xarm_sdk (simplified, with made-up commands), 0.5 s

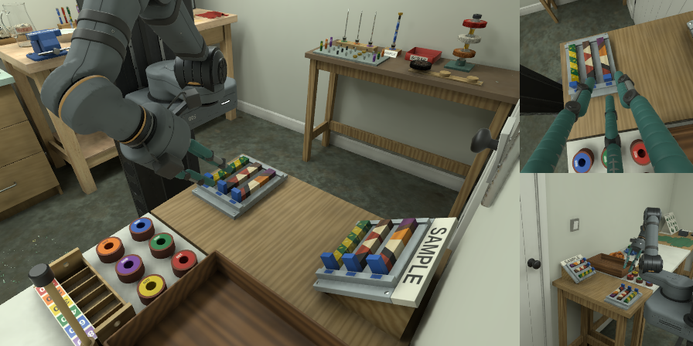R 407 -172 142, 3 67 -75, 86 36 35, 40. Base. Camera 829 -522 531, -52 61 -59, 76 64 -1
arm.set_servo_cartesian([406.6, -171.8, 142.0, 154.7, -34.4, 127.6])
arm.set_gripper_position(264)
base.move(0.0, 0.0, 0.0)

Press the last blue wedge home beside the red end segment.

arm.set_servo_cartesian([406.3, -174.5, 147.6, 154.4, -34.8, 127.9])
